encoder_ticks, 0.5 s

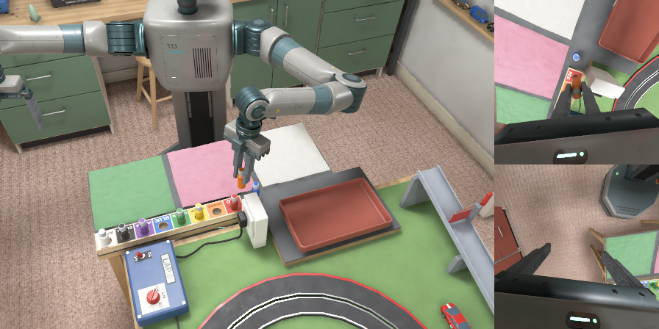R joints 124 77 -96 109 -73 113 -145, 449 -502 232, 0 0 -100, 0 100 0, 128. L joints 94 38 -76 104 95 -98 24, 605 164 157, 9 -10 -99, 69 73 -1, 24. Torso joints 557. Camera 1424 136 1130, -66 4 -75, 4 100 1
3457,2928,958,3291,1213,3334,397,128,3120,2479,1188,3234,3127,929,2319,24,557

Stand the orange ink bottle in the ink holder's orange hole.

3457,2928,958,3292,1214,3333,398,128,3121,2380,1167,3164,3096,951,2358,21,557
